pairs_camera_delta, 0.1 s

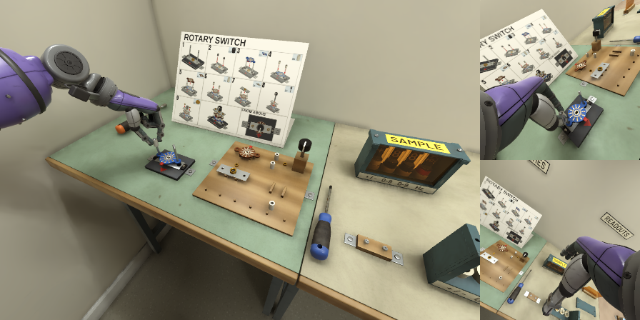R 189 -137 106, 0 74 67, 42 -61 67, 96, tips 15 -12 123, 21 106 124, 4 106 125, -13 107 122. L -227 -56 539, 11 82 56, -77 43 -47, 1, tips 16 -35 124, 16 -58 125, 7 -45 62, -10 -43 56. Base. Head 25 42. Camera 394, 0 -74 -67

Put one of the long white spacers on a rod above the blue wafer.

R: position x=+0 y=+0 z=+0 | L: position x=+0 y=+18 z=+16 grip=-1 thumb thumb_x=+1 thumb_y=-5 thumb_z=-1 index index_x=+1 index_y=+4 index_z=-1 middle middle_x=+0 middle_y=+0 middle_z=+1 ring ring_x=+0 ring_y=+0 ring_z=+2 | base forward=+0 left=+0 turn_left=+0.0
